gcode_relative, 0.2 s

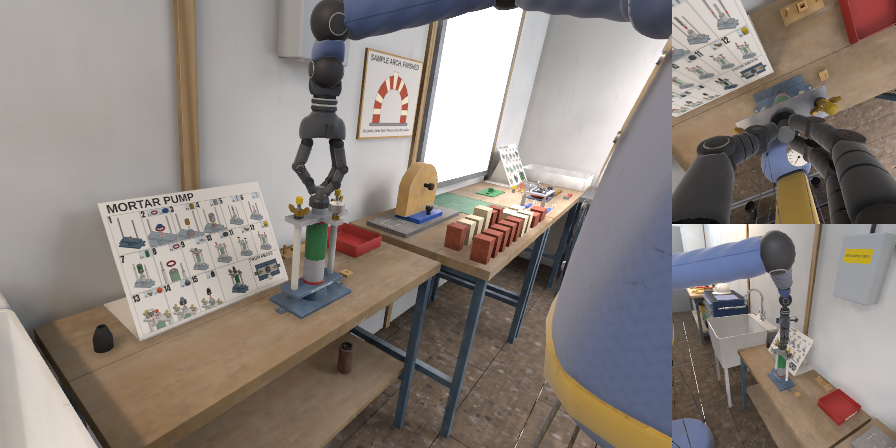R 752 -275 310, 0 -3 -100, -46 -89 3, 12, tips 0 -19 177, 15 15 178, -15 16 178. Base. Camera 149 401 528, 59 -74 -33, -76 -65 9

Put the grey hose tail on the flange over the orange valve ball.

G91 G1 X0.8 Y-0.8 Z-1.0 A0.1 B-0.4 C-20.9 S0.0
M100 (index) 0.0 0.9 1.0
M100 (middle) 0.0 1.0 0.2
